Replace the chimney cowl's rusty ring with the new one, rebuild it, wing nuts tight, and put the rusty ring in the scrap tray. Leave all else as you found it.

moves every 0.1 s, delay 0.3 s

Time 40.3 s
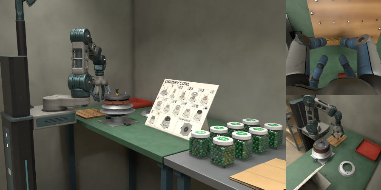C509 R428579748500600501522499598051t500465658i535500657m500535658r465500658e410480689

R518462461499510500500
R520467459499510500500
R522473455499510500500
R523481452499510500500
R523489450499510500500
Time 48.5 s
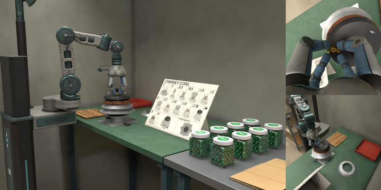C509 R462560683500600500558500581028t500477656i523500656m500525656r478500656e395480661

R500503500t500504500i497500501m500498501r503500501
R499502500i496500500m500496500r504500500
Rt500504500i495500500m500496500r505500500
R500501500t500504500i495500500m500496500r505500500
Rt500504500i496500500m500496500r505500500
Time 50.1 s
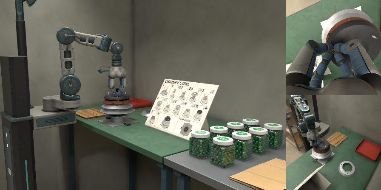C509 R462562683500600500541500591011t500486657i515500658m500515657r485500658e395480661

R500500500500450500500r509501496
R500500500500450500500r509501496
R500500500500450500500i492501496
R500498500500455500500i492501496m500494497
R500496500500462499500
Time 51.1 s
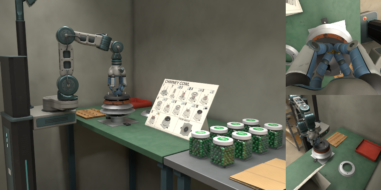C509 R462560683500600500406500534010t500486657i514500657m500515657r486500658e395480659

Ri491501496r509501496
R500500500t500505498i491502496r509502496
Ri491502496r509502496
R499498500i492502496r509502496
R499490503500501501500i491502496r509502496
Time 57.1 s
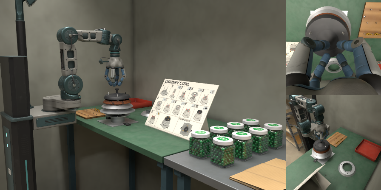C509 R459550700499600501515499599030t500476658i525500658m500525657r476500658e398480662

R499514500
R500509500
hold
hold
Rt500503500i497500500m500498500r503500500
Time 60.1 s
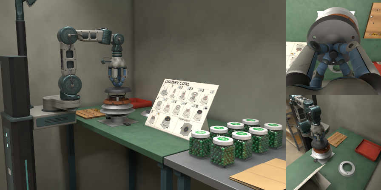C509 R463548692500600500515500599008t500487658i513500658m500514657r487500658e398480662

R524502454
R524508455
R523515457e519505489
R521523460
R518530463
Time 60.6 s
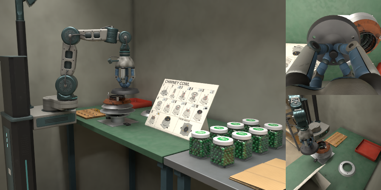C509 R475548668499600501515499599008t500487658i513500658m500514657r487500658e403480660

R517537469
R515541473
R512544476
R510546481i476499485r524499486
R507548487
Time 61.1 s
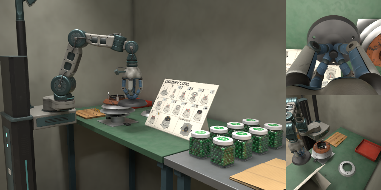C509 R485561650499600501515499599008t500487658i513500658m500514657r487500658e415484654

R505548492
R502540496i476499485r524499486
R500529499i476499485r524499486
R499519501i476499485r523499486e505508497
R500512501i476499485r523499486
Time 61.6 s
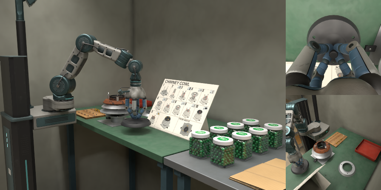C509 R490588640499600501515500599008t500487658i513500658m500514657r487500658e426490650

R500507500i476499485r524499486
R500505501t500512493i481499489m500483490r518499490
Rt500504498i493500497m500494497r506500497
R500499501t500499500i501500500m500501500r499500500
Rt500497500i503500500m500503500r497500500
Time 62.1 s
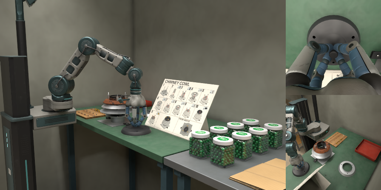C509 R490597640500600500515500599008t500487658i513500658m500514657r487500658e429494648

R500499500t500495500i505500500m500505500r495500500
Rt500484499i517500499m500516499r484500499
Ri515500499m500513500
Rt500498500i502500499m500501500r498500499
R500497500t500495500i505500500m500505500r494500500
R500494500t500496500i504500500r496500500
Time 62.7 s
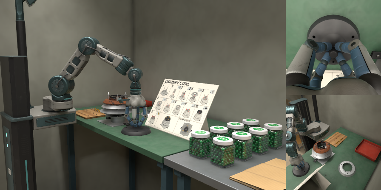C509 R490597640500600500515500599023t500479658i521500658m500521657r479500658e429494649

R500488500t500493500i507500500m500508500r493500500
R500482501t500497500i503500500m500504500r497500500
R499472502t500493500i508500500m500508500r492500500
R497464504m500506500
R493456509500501500500r495500500
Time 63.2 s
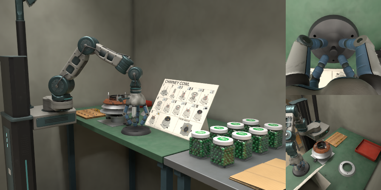C509 R490594640500600500515500599045t500468657i532500658m500532657r468500658e428493649

R489452516500503500500
R484453524500504501500
R480456529500504501500
R477460533500505501500
R476463536500505501500
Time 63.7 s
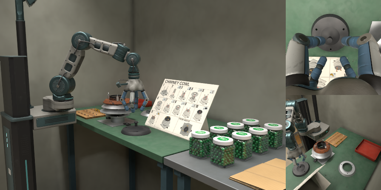C509 R487574644501600500517500599059t500461658i540500658m500539658r461500658e419486652

R473470540501505501500
R471477543501506501500
R469486545500506501500e477497502
R468493547500505501500
R468498547501505501500
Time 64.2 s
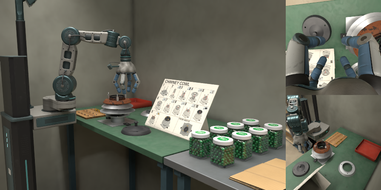C509 R475553662501600500526500597060t500461658i540500658m500539658r461500658e403480658

R468500548501505501500
R468501548501504501500
R468501546501504501500
R474504538
R481509528501502502500
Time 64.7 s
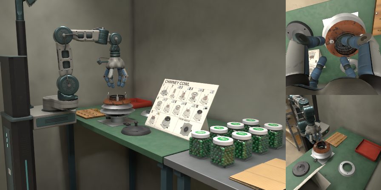C509 R459549686501600500536500593060t500461658i540500658m500539658r461500658e392480658

R490508516
R496504505
hold
R500500500500500500500
hold
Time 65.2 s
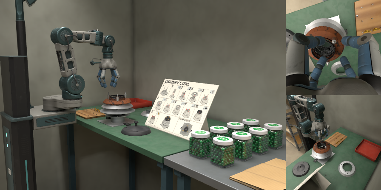C509 R447551703500600500541500591060t500461658i540500658m500539658r461500658e391480657

hold
hold
Rt500495502i509500502m500506502r491500502
Rt500479505i530500504m500522505r470500505
Rt500462503i559500495m500537503r441500496
Rt500460499i566500484m500540499r434500484
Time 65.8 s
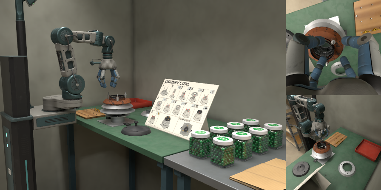C509 R446552704500600500541500591060t500461658i540500658m500539658r461500658e391480657

Rt500468495i548500482m500535495r452500482
Ri530500483r474500486
Ri515500489r488500491
Ri509500493r491500492
Rt500502500m500497500r493500494
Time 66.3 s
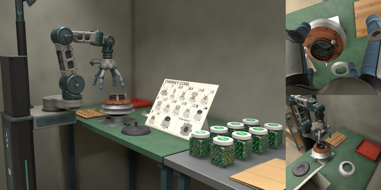C509 R446552704500600500541500591150t500414660i608500650m500583660r392500650e391480657

R500501500t500512500m500488500
R500502500m500488500
R500503500t500511500m500489500
R500504500t500511500m500489500
R500505500t500511500m500489500
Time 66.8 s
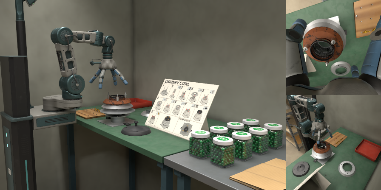C509 R446552704500600500541500591158t500412658i624500638m500589658r377500638e391480657

R500505500t500511500m500489500
R500505500t500511500m500489500
R500506500t500511500m500489500
R500506500t500511500m500489500
R500505500t500511500m500489500
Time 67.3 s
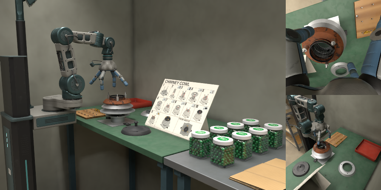C509 R446554704500600500541500591121t500431658i624500638m500571658r376500638e392480658

R500505500t500512500m500489500
R500506500t500512500m500488500
R500505500t500513500m500488500
R500504500t500513499m500487499
R500503500t500513499m500487499
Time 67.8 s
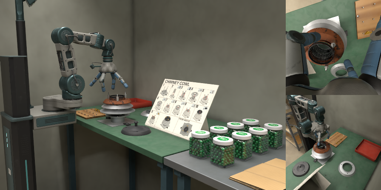C509 R446557704500600500541500591087t500449658i624500638m500554658r376500638e392480658

Rt500513500m500487500
Rt500512500m500488500
Rt500510500m500488500
Rm500488500
R500504500t500503499m500497499
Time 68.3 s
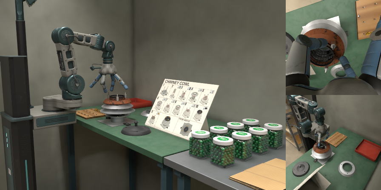C509 R447559704500600500541500591051t500467657i624500638m500538657r376500638e392480658

R500510500t500501500m500498500
R500513500t500502500m500497499
R500514501t500504498i498500502m500492497r503500503
R500513500t500499500m500499500r501500501
R500510500t500501500i500500499m500499500
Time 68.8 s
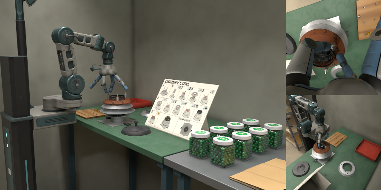C509 R446561703500600500541500591025t500479657i624500638m500524657r376500638e393480658

R500506500t500498502m500503502r498500499
Rt500503501m500498501
R500501500t500504501m500497501
Rt500506500m500495500
Rt500506500m500495500
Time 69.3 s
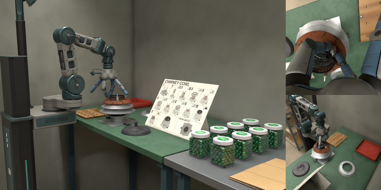C509 R446567704500600500541500591020t500481657i623500639m500520656r377500639e394480659

Rt500506499m500495500
R500497500t500502499m500499500
R500492501t500504497i499500500m500495497r501500501
R500486501t500507496i497500503m500489494r504500503
R500481500t500510495i493500506m500487493r507500506
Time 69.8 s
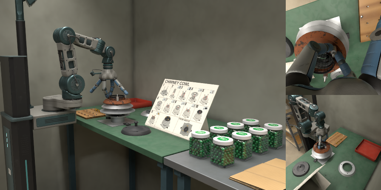C509 R446567703500600500541500591011t500486659i624500638m500516658r376500638e394480659

R500478500r507500506
R500477500i493500505r507500505
R500484500t500508496i493500505r507500505
R500493500i493500505r507500505
Ri493500505r507500505
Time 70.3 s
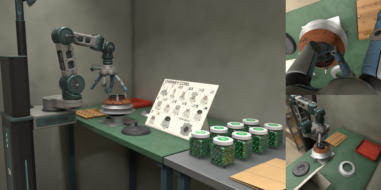C509 R446559704500600500541500591009t500487658i618500643m500515657r382500643e392480658

Ri493500505r507500505
Ri493500504r507500504
R497494504500497500500i494500504r505500503
R494486510500494500500
R486488523500485500500i496500502r504500502
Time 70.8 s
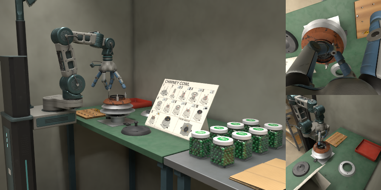C509 R446555704500600500541500591009t500487658i608500650m500515657r392500651e392480658

R477498536500474500500i500500499r503500501
R473513541500466500500
R473526539500461500500i498500501r503500501
R476535535500462501500i495500502r503500501
R479540531500466501500
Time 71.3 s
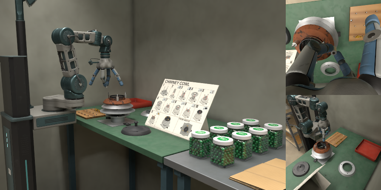C509 R441551713500600500519500598009t500488657i601500654m500515657r399500654e394481658

R481544528501476500500
R483547524501488500500
R487550519
R491552514
R494547508
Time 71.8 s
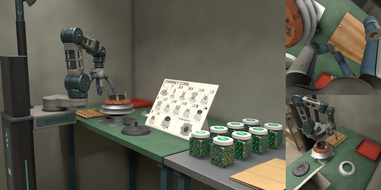C509 R428570731500600499459501591009t500488657i597500655m500515657r403500656e403480668

R497538504
R500526501
R500516499
R500509499
R500505500t500507497m500489494
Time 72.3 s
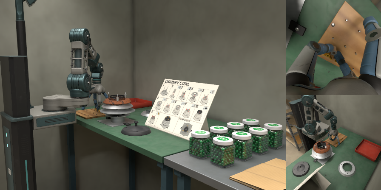C509 R423595738500600499455501589009t500488657i597500656m500515657r403500656e410480688

R500503500t500503499m500495498
R500500500t500499500m500501500
Rt500498500m500503500
Rt500496500m500504500
Rt500493499i510500495m500505499r490500495
